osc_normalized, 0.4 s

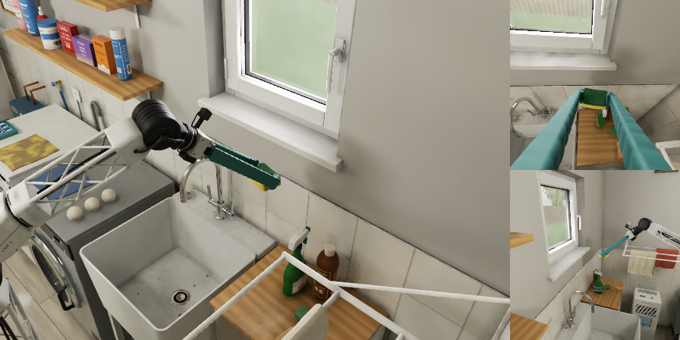R 768 -192 531, 74 -12 -67, -17 -99 -1, 78. Camera -10 -897 1300, 59 55 -59, 68 -73 0

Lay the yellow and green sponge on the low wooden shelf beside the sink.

[-0.256, -0.030, -0.538, -0.013, -0.003, -0.098, 0.19]
